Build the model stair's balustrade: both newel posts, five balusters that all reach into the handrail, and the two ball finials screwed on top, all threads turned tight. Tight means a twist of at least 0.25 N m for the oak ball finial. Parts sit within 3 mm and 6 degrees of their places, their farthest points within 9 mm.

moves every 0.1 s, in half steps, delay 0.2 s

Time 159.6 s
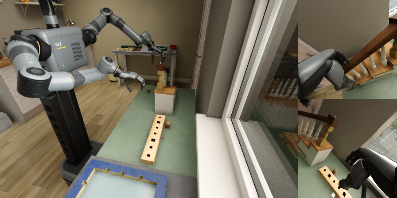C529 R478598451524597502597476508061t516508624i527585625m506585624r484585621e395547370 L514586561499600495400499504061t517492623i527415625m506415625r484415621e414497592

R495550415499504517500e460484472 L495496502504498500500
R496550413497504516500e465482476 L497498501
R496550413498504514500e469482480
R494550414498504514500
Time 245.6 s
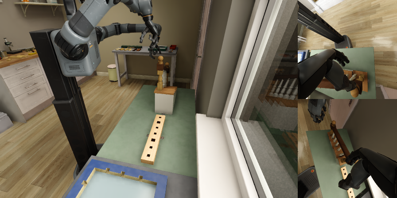C529 R496541513459588477583546530063t517507624i527586625m506586625r487540566e462475431 L515582599545588513579454539063t517493623i527414624m506413624r487460567e428525607

done
